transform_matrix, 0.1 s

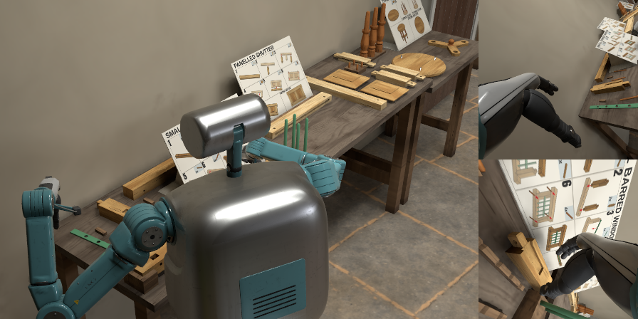R 668 -367 109, 24 -60 -77, 93 38 0, 73, tips 15 3 125, 21 91 126, 4 91 125. L 360 405 352, 41 -10 -91, -88 23 -42, 96, tips 15 12 123, 21 -106 124, 4 -106 125. Base. Camera -1162 592 1387, 77 -37 -52, -44 -90 0
right matrix: -0.290 0.926 0.240 0.668 0.708 0.376 -0.597 -0.367 -0.644 -0.003 -0.765 0.109; gripper: 0.073; thumb: 0.015 0.003 0.125; index: 0.021 0.091 0.126; middle: 0.004 0.091 0.125
left matrix: -0.254 -0.875 0.411 0.360 -0.967 0.232 -0.104 0.405 -0.004 -0.424 -0.905 0.352; gripper: 0.096; thumb: 0.015 0.012 0.123; index: 0.021 -0.106 0.124; middle: 0.004 -0.106 0.125
base: 0.000 0.000 0.000

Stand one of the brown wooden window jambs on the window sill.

right matrix: -0.300 0.909 0.290 0.688 0.651 0.417 -0.635 -0.384 -0.698 -0.002 -0.717 0.096; thumb: 0.015 0.002 0.125
left matrix: -0.255 -0.875 0.412 0.360 -0.967 0.232 -0.105 0.405 -0.004 -0.425 -0.905 0.352
